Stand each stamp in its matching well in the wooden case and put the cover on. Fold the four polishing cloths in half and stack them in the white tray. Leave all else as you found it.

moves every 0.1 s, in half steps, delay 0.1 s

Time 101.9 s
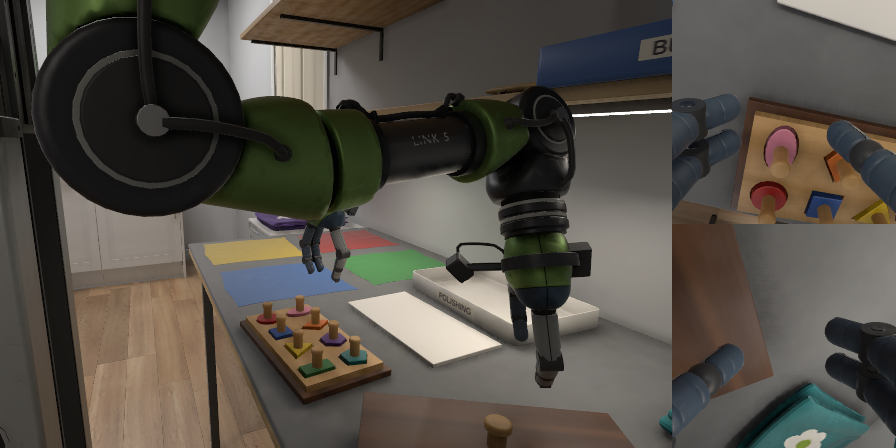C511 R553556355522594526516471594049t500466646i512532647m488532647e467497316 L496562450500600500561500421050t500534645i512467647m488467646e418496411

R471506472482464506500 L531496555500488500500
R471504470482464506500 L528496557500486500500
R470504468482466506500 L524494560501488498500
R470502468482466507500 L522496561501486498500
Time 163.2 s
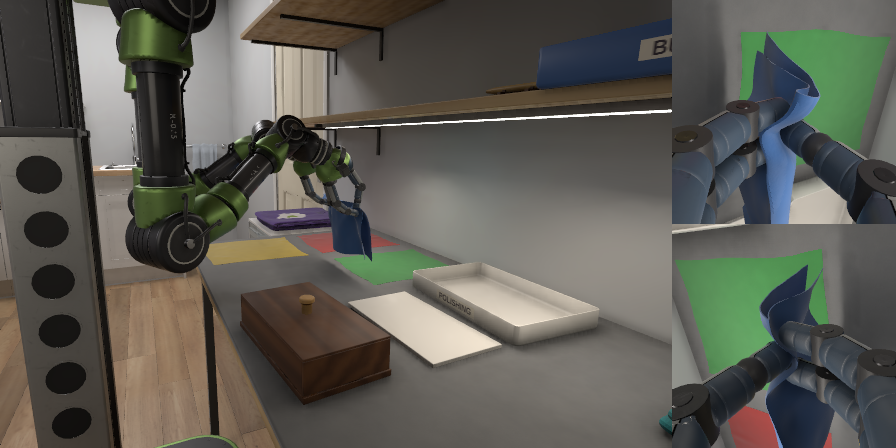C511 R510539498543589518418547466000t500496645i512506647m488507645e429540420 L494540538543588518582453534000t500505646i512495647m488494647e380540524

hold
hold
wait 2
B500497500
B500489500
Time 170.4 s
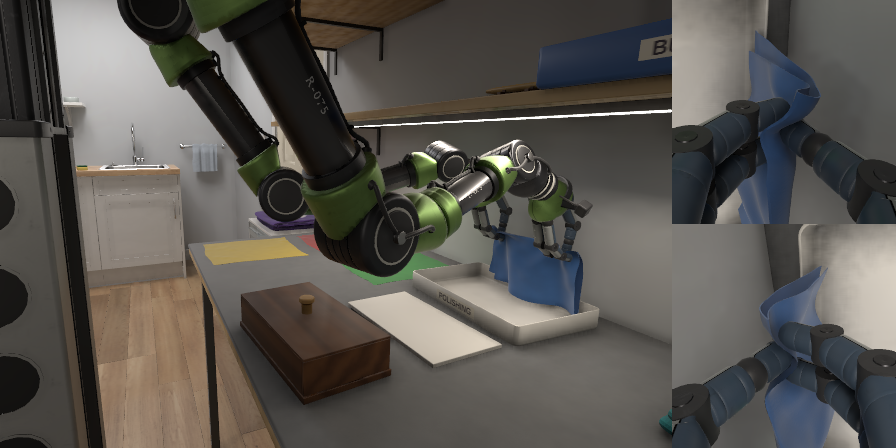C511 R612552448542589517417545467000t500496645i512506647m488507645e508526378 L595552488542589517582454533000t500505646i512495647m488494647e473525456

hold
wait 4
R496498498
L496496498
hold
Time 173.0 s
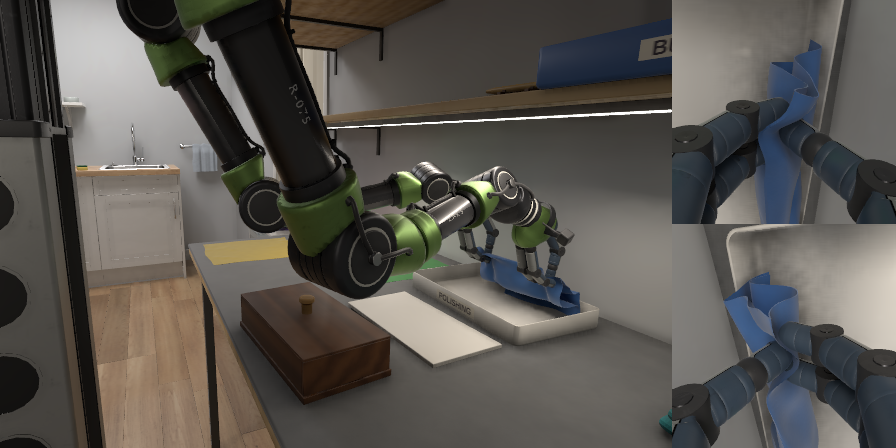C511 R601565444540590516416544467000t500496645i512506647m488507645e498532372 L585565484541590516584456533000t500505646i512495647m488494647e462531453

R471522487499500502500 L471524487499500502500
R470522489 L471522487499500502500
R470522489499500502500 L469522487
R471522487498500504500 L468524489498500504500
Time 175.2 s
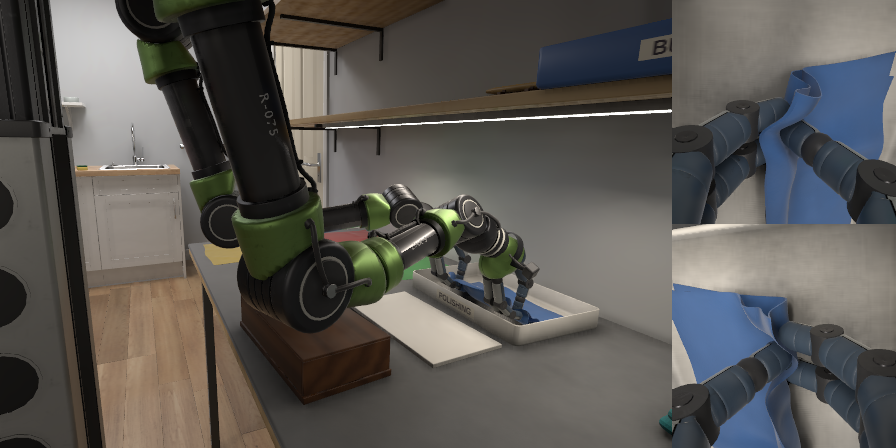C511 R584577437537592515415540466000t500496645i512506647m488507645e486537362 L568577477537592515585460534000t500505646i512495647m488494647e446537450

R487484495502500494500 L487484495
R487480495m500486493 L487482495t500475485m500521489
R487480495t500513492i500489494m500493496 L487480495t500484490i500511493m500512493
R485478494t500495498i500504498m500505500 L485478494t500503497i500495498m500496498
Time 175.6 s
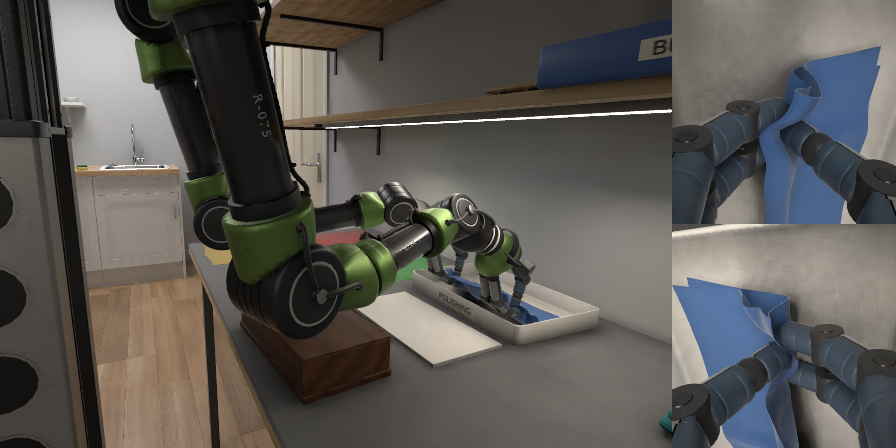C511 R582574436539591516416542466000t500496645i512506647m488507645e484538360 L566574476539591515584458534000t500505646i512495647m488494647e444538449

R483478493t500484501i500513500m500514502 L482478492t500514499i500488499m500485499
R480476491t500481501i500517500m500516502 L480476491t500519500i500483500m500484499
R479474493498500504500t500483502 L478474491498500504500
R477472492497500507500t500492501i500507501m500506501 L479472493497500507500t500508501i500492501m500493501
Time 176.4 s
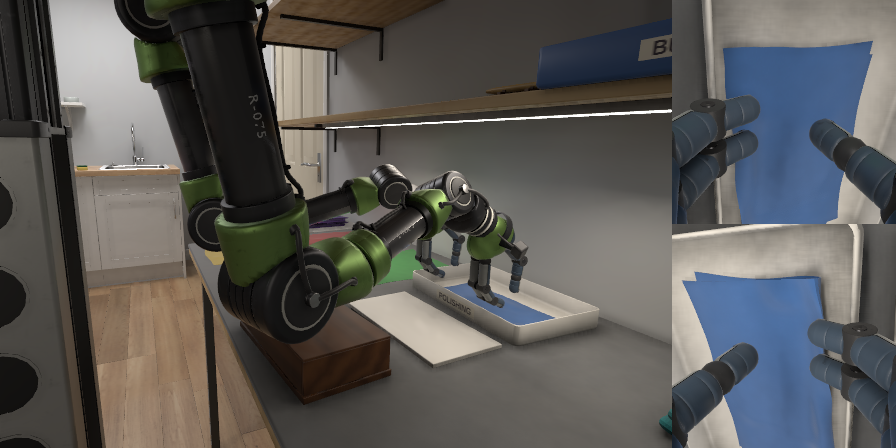C511 R577566433532594513413535465032t500475645i512524646m488524647e484538361 L560566474532594513587465535033t500526645i512476646m488476647e444538449

R494472498488500528500 L494472498488500528500
R498476499488500528500 L498476499487500529500
R502480501488500528500 L502482501488500528500
R504486502489500526500 L504486502489500526500
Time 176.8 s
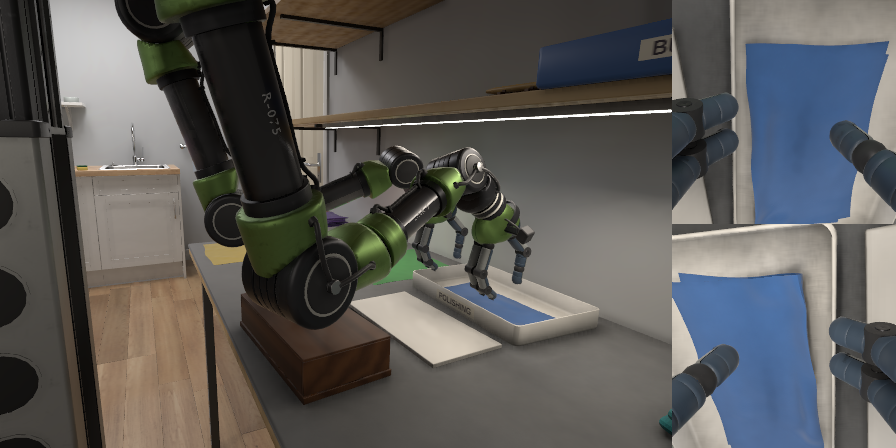C511 R576562433518598507409519464054t500464646i512535647m488535647e491536367 L559562474517598507591482536054t500536645i512465646m488465647e453535451

R506488502491500520500 L506490502491500520500
R504492502494500515500 L506490502496500516500
R502494501
L500494500498500504500
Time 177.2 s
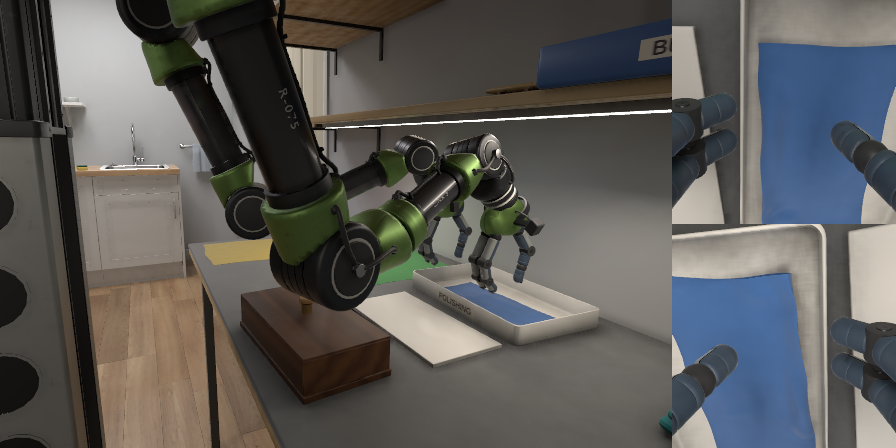C511 R576561434506600502407507463054t500464646i512535647m488535647e496533371 L560561474506600502593494537055t500537645i512465646m488465647e460532452

R498498499499500502500
hold
L498500499
hold
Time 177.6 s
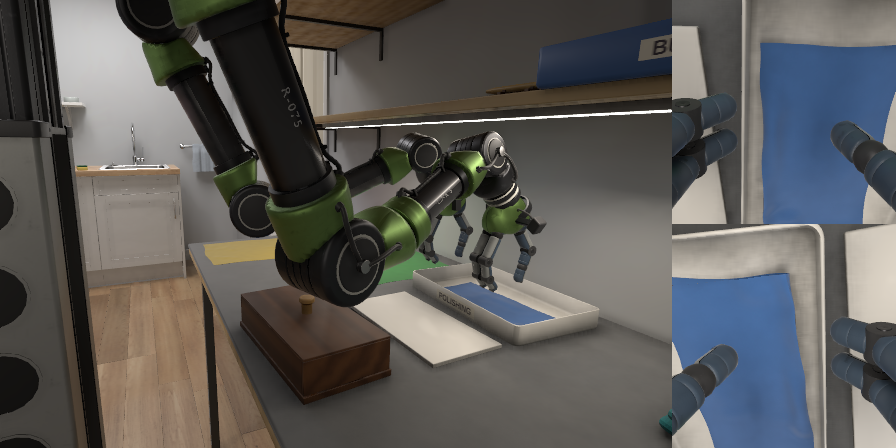C511 R576561434505600502407505463054t500464646i512535647m488535647e496533371 L560560474505600502593495537055t500537645i512465646m488465647e460532453

hold
hold
L498500499
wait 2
B500502500
B500510500
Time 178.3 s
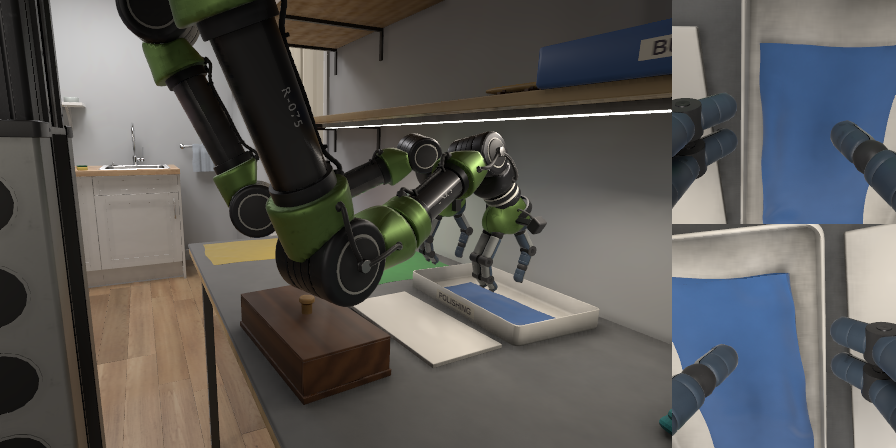C511 R576561434505600502407505463054t500464646i512535647m488535647e496533371 L560561474505600502593495537055t500537645i512465646m488465647e460532453

R498498499 B501521500
B502533500
B502544500
B503553500
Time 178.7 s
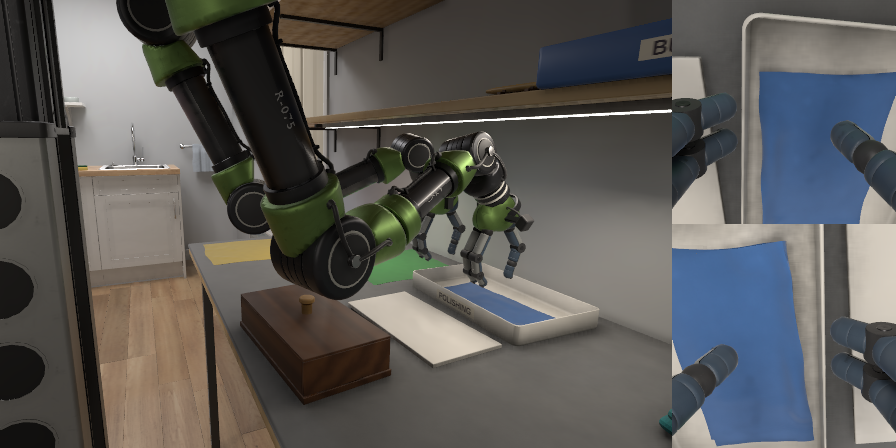C511 R572561444505600502407505463054t500464646i512535647m488535647e492533382 L556560485505600502593495537055t500537645i512465646m488465647e455532464

B503560500
B503565500
B503569500
B504570500
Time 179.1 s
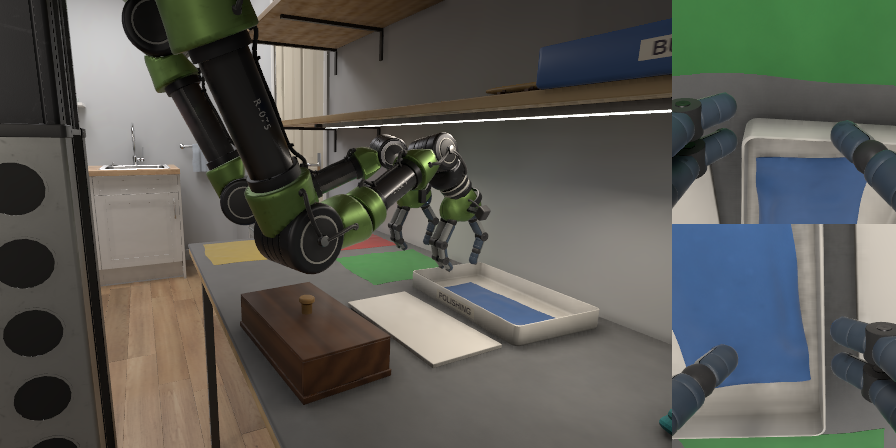C511 R562561469505600502407505463054t500464646i512535647m488535647e482533406 L546561509505600502593495537055t500537645i512465646m488465647e445532488

B503570500
B503567500
B503562500
B503555500
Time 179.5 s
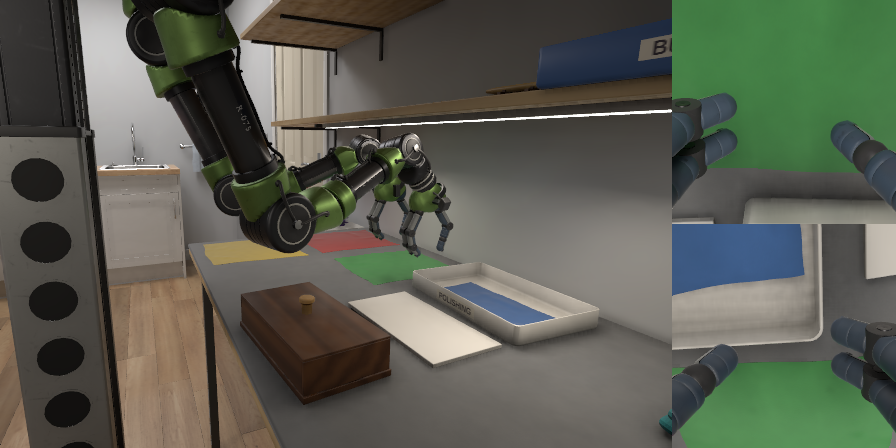C511 R552561492505600501407505463054t500464646i512535647m488535647e473533426 L536561533505600502593495537055t500537645i512465646m488465647e437532508

B502548500
B502538500
B501527500
B501515500
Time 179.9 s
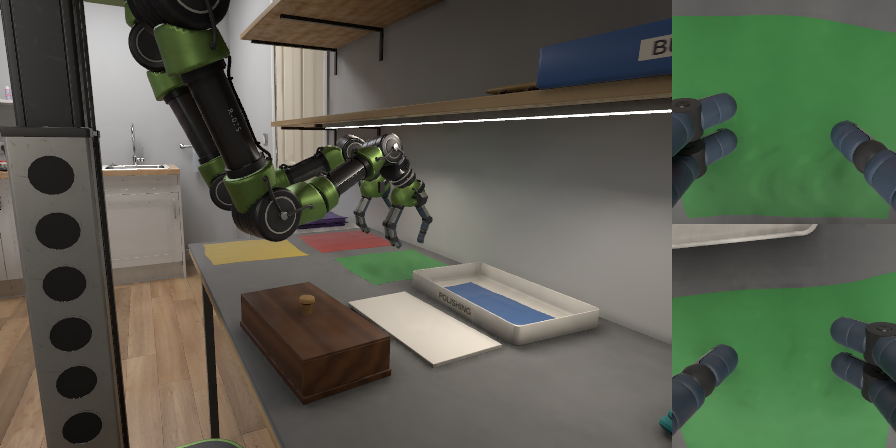C511 R545561510505600501407505463054t500464646i512535647m488535647e465533447 L529561551505600501593495537055t500537645i512465646m488465647e429532529

hold
L501498494
hold
hold
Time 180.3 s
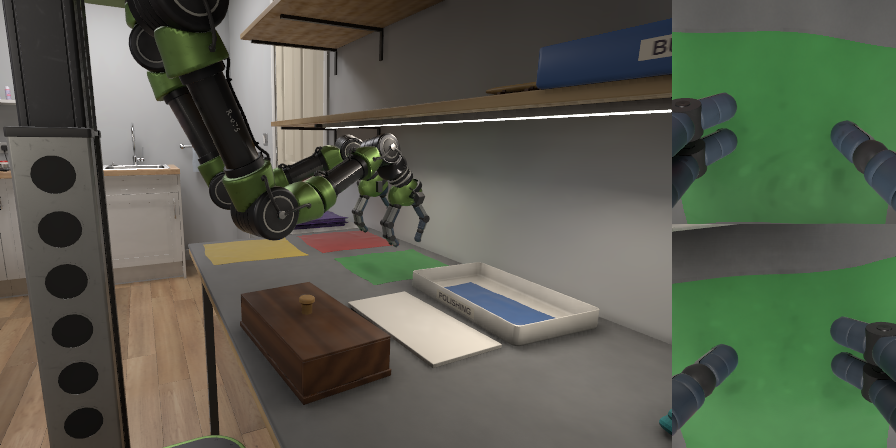C511 R545561510505600502407505463054t500464646i512535647m488535647e464533448 L529561551505600502593495537055t500537645i512465646m488465647e428532530

hold
R500504504t500497500i500503500m500503500 L498506504t500503500i500497500m500497500
R504512506499500502500 L502514505499500502500
R510526507498498504500 L508526508498498504500
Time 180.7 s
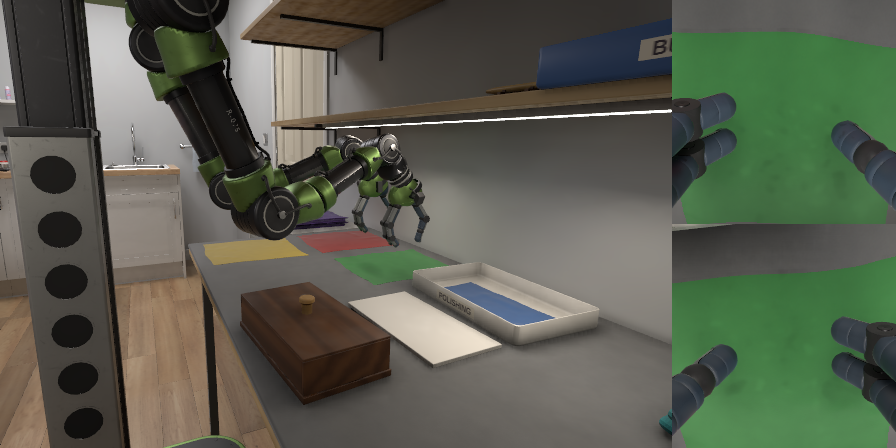C511 R545561511505600501407505463058t500462646i512537647m488537647e465533448 L529562552505600502593495537058t500538645i512463646m488463647e428532530

R515538511498498506500m500501500 L511536511498498506500t500501500i500499500
R518548514497496507500 L513548514497496507500
R519554517497496507500 L514554517497496507500
R517556516 L513558516498496506500
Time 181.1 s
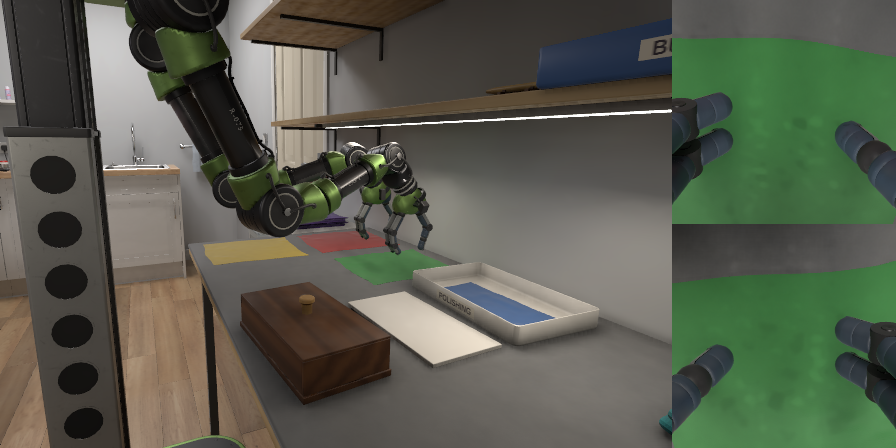C511 R547567513501600500408501461060t500461645i512538647m488538647e467532450 L531567554501600500592499538060t500539645i512462646m488462647e430531531

R514558513498498504500 L508558512498498504500
R508554508 L504552506499498502500
R503546503 L501544503
R500534500 L500534500
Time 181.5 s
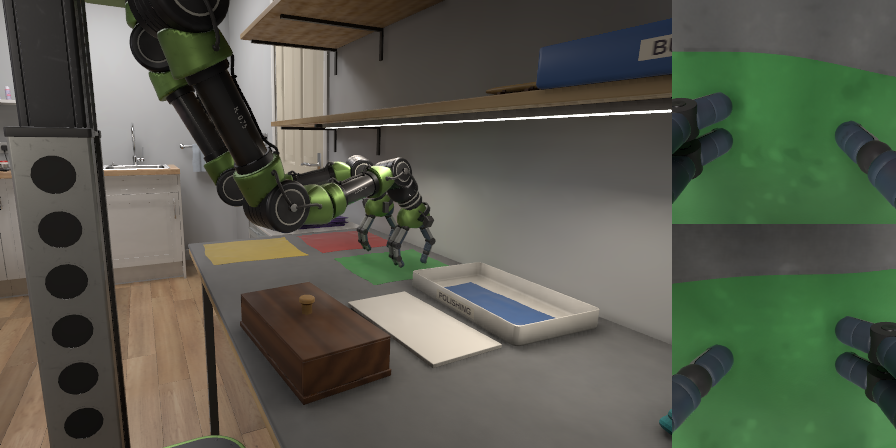C511 R550577515499600499408499460060t500461645i512538647m488538647e469530452 L532577556499600499592502540060t500539645i512462646m488462647e432530532

R498524499 L498524499
hold
hold
R498500499
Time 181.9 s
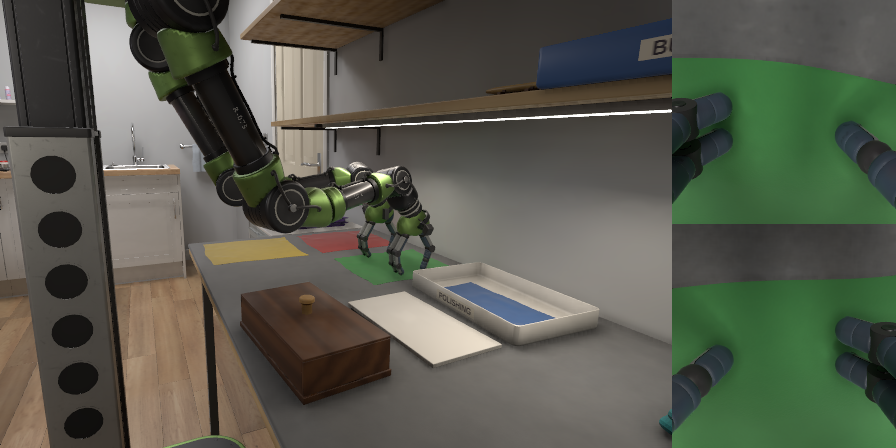C511 R550581515499600499408499460060t500461645i512538647m488538647e469530452 L532581556499600499592501540060t500539645i512462646m488462647e432530532

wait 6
R498500499
R498502499 L500502500
R498504499 L500504500
R498506499 L498506499
R498506499 L498506499
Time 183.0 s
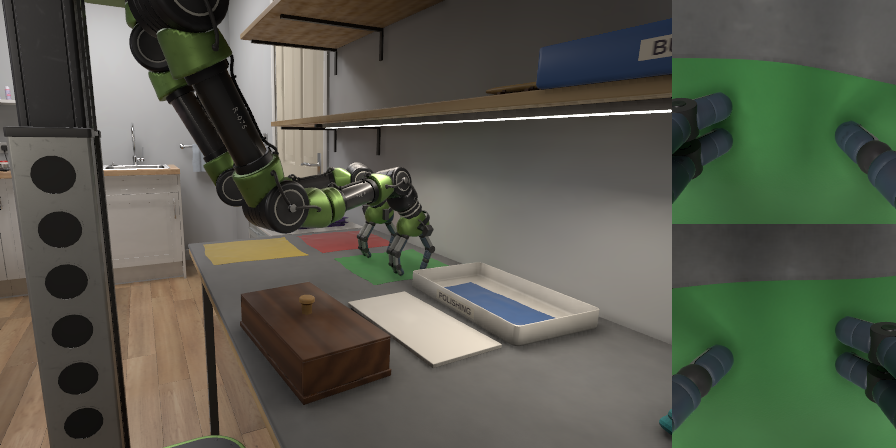C511 R550582515499600499408499460060t500461645i512538647m488538647e469530452 L532582556499600499592501540060t500539645i512462646m488462647e432530532

R498506499 L498506499
R498508499 L498508499
hold
R498506499 L498508499
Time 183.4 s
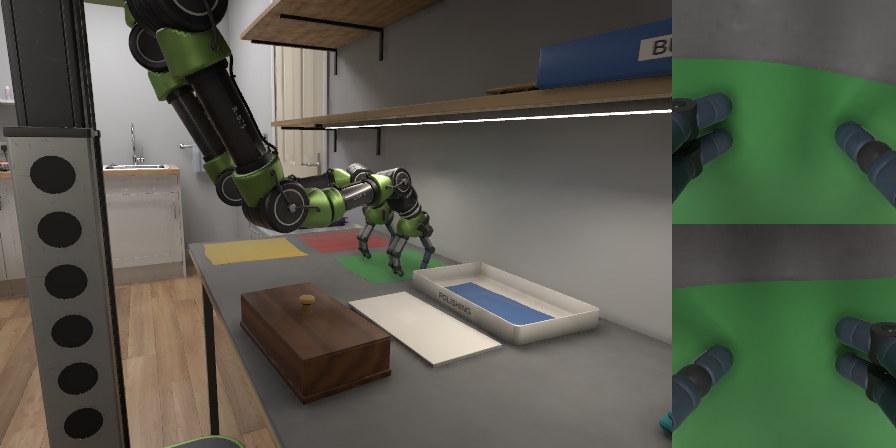C511 R550582515499600499408499460060t500461645i512538647m488538647e469530452 L532582556499600499592501540060t500539645i512462646m488462647e432530532

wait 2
Rt500504500i500496500m500496500 Lt500496500i500504500m500504500
Rt500505500i500495500m500495500 Lt500495500i500505500m500505500
L496506498
R498504499t500505500i500495500m500495500 L496504498i500505500m500505500
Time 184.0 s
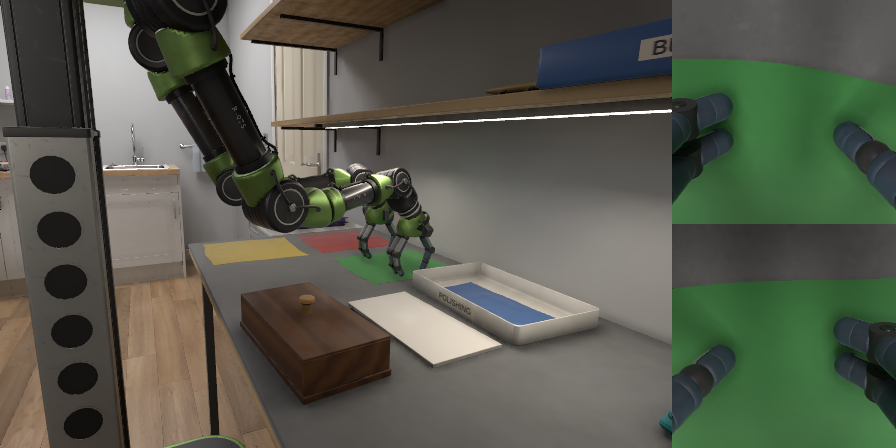C511 R550582515499600499408499460055t500464645i512536647m488536647e469530452 L533582556499600499592501540056t500537645i512463646m488464647e432530532

Rt500505500i500495500m500495500 Lt500495500i500505500m500505500
Rt500505500i500495500m500495500 Li500505500m500505500
Rt500505500i500495500m500495500 Lt500495500i500505500m500505500
Rt500505500i500495500m500495500 Lt500495500i500505500m500505500
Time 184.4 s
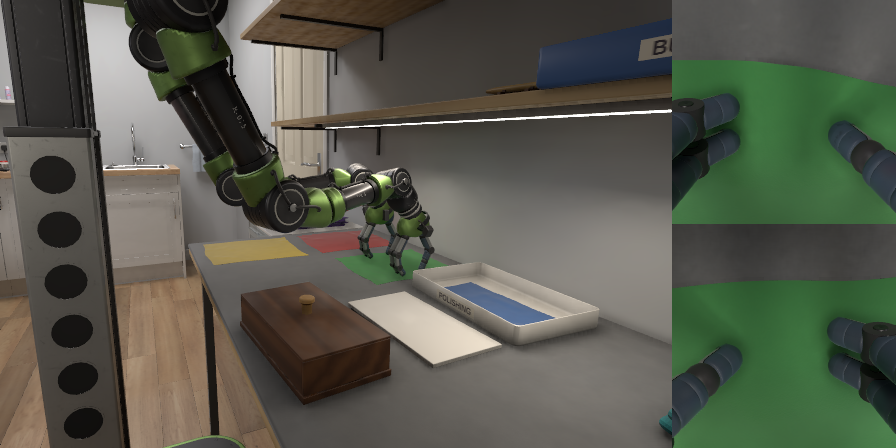C511 R550582516499600499408499460048t500468645i512532647m488533647e469530452 L533582556499600499592501540050t500534645i512467647m488468647e432530532

R497504497t500505500i500495500m500495500 Li500505500m500505500
Rt500505500i500495500m500495500 Lt500495500i500505500m500505500
Rt500505500i500495500m500495500 Li500505500m500505500
Rt500505500i500495500m500495500 Lt500495500i500505500m500505500
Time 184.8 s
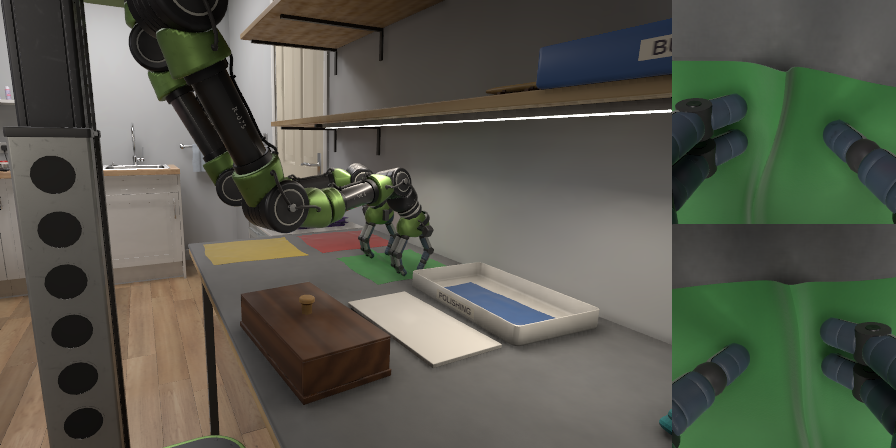C511 R550582515499600499408499460039t500472646i512528647m488528647e469530452 L533582556499600499592501540042t500531645i512472647m488473647e432530532

Rt500505500i500495500m500495500 Lt500495500i500505500m500505500
Rt500505500i500495500m500495500 Li500505500m500505500
Rt500505500i500494500m500495500 L496506498t500495500i500505500m500505500
Rt500505500i500494500m500495500 Lt500495500i500505500m500505500
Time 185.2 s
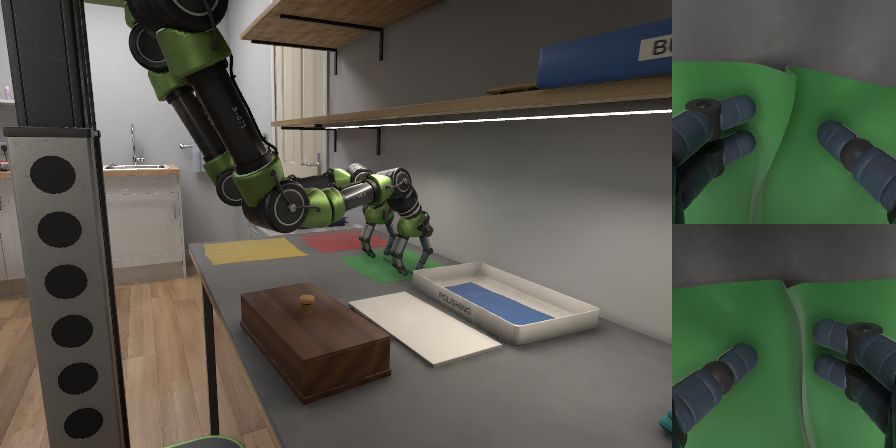C511 R550582515499600499408499460030t500477646i512524647m488524647e469530452 L533582556500600499592501540034t500528645i512477647m488477647e432530532

Rt500505500i500494500m500495500 Li500505500m500505500
Rt500505500i500494500m500495500 Lt500495500i500505500m500505500
R498506499t500505500i500494500m500494500 L496504498t500495500i500505500m500506500
Rt500505500i500494500m500494500 Lt500495500i500505500m500506500
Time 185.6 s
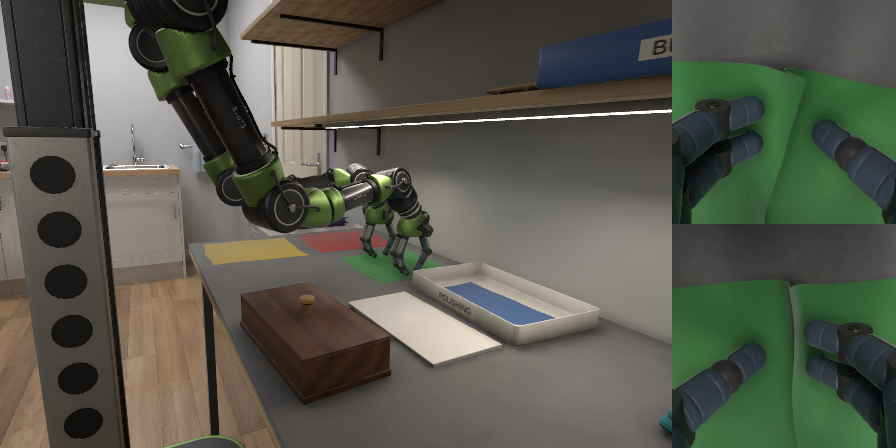C511 R550582515499600499408499460021t500481646i512520647m488519647e469530452 L533582556500600499592501540026t500525645i512481647m488481647e432530532

R498504499t500506500i500493500m500494500 L496506498t500495500i500505500m500506500
Rt500506500i500499500m500494500 Lt500495500i500505500m500506500
Rt500506499i500500499m500494499 Lt500495500i500505500m500506500
Rt500507499m500494499 L496506498t500495500i500505500m500506500
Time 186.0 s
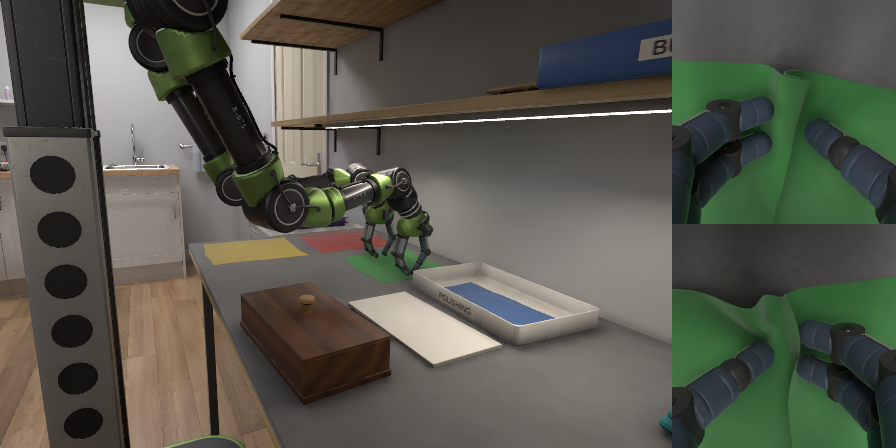C511 R550582515499600499408499460011t500487646i512517647m488513647e469530452 L533582556500600499592501540016t500520646i512487647m488487647e432530532

Rm500494499 Lt500494500i500505500m500507500
Rt500505500m500495500 L496504498t500499500i500505500m500507500
Rt500505500m500495500 Li500506499m500507499
Rt500505500m500495500 Li500506499m500503498
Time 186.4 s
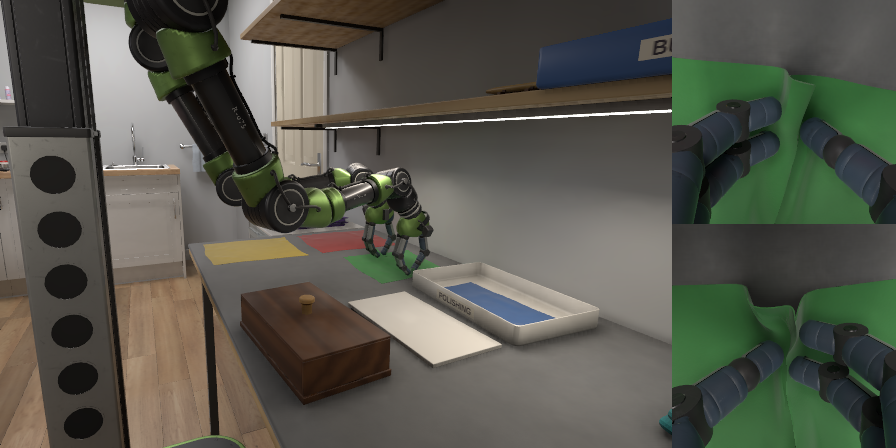C511 R550582515499600499408499460005t500491646i512517646m488509647e469530452 L532582556499600499592501540010t500519646i512491647m488492648e432530532

R499506497t500506499m500494499 Li500506499
Rm500498499 Li500506499m500501499
R497506497t500511495i500493498m500491496 Li500506500
R497504497t500519489i500486495m500484492 Lt500498499i500502499m500501500
Rt500524485i500481493m500479490 Lt500489496i500509496m500507497
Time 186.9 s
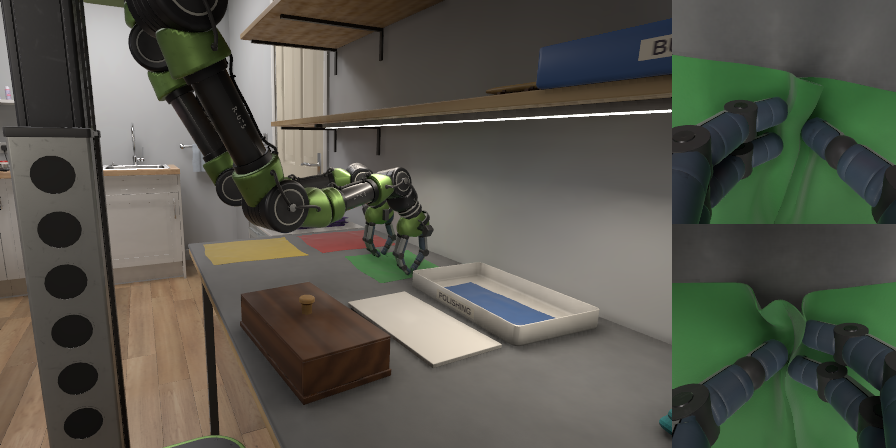C511 R550582515499600499408499460000t500495646i512515646m488508647e469530452 L532582556499600499592501540009t500520646i512494648m488493647e432530532

R499504497 Lt500479491i500515492m500514493
Rt500521487i500489495 Lt500474487i500520489m500518490
Lt500476488m500515492
Lt500480490
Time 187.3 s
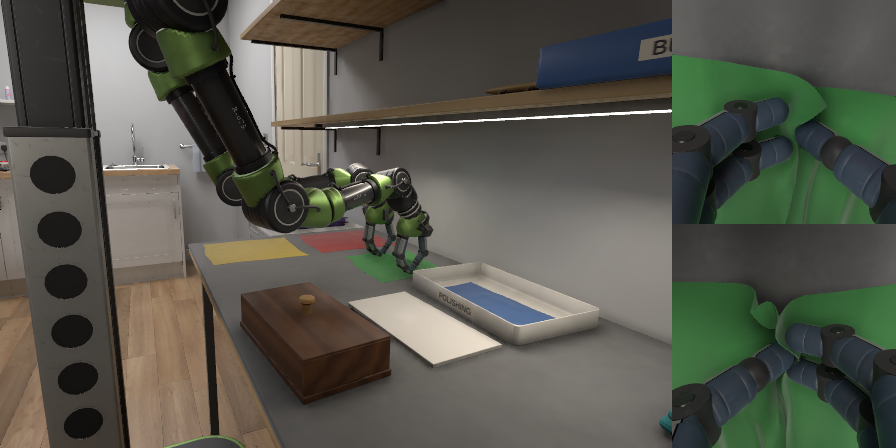C511 R550582515499600499408499460000t500497644i512509644m488508647e469530452 L532582556499600499592501540000t500514644i512494647m488500643e432530532

Lm500511495
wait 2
R499498497 L497498501
R499492497501500498500 L497490501501500498500
R499478497502500494500 L497478501502500494500
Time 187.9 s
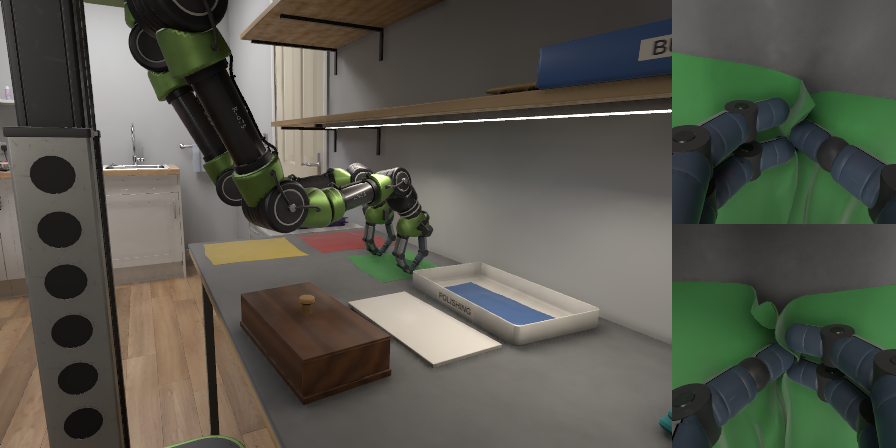C511 R550581516499600499408499460000t500497644i512509644m488508647e469530452 L532581555499600499592501540000t500512643i512494647m488500643e432530532

R496466498503502493500 L498466499505502493500
R494454498504502491500 L496454498506502492500
R494450498504502491500 L494448498506502492500
R495452496505500489500 L494450498505500487500
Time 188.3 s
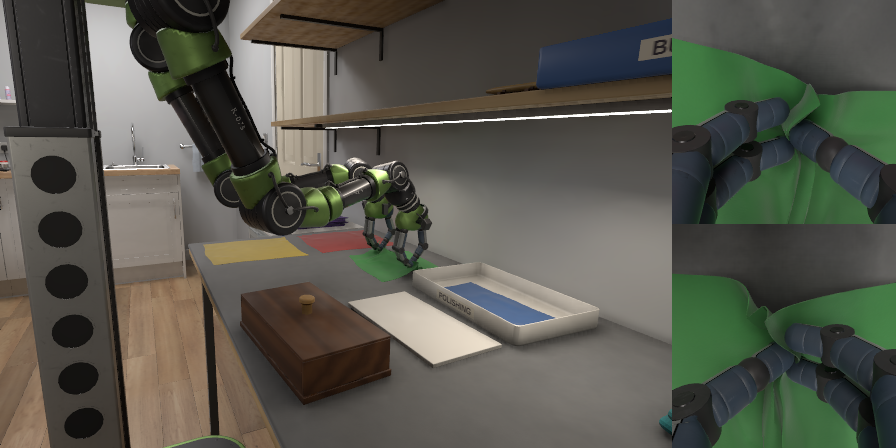C511 R550576516503600501408503461000t500497644i512509644m488508647e468531451 L533576555503600501592497539000t500512643i512494647m488500643e431531531

R497454497506500485500 L496454498507500483500
R497456497508500482500 L496458498508500482500
R494456498509500478500 L494456498509500480500
R494454498509500478500 L494454498509500478500
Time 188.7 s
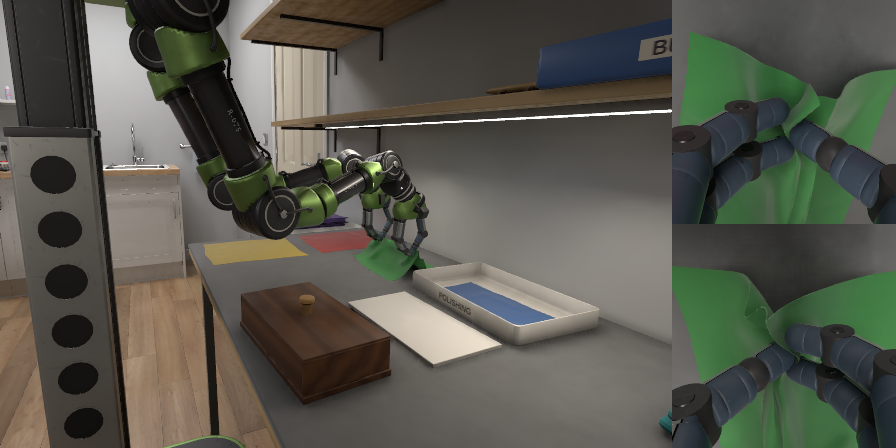C511 R549568515513599506409514461000t500497644i512509644m488508647e464533448 L532568555513599505591486538000t500512643i512494647m488500643e426533530

R494452498509500478500 L494452498509500478500
R495452496509500478500 L496452498509500478500
R497454497509500478500 L496454498509500478500
R498454495509500480500 L497454497509500480500
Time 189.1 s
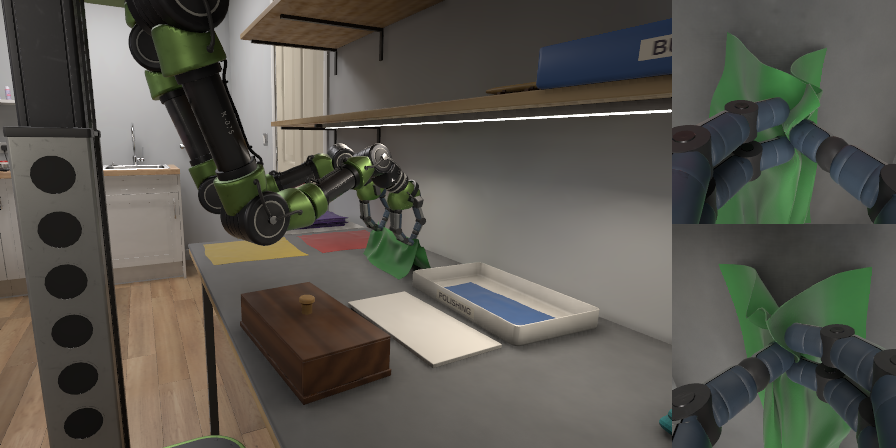C511 R549560515525596511412528462000t500497644i512509644m488508647e459535445 L532560555526596511589472537000t500512643i512494647m488500643e420535529

R497452497509500480500 L495452496509500480500
R495450496508500482500 L495450496508500482500
R495450496507500483500 L497448497507500483500
R497448497507500483500 L497448497507500483500
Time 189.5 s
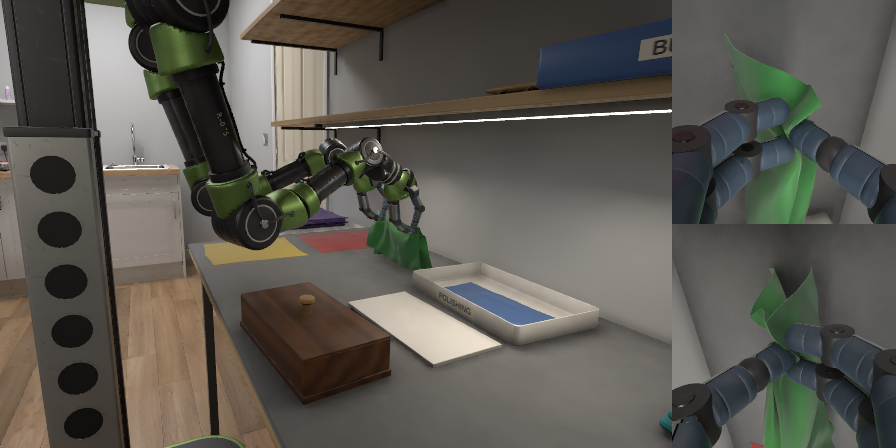C511 R549552515535592516415539464000t500497644i512509644m488508647e456536442 L532552554536592515585461536000t500512643i512494647m488500643e417537527

R498448495505500483500 L499448497507498483500
R500452496504500484500 L499454497506498485500
R500458496505500487500 L499460497505500487500
R499470497504500491500 L496470498504500491500
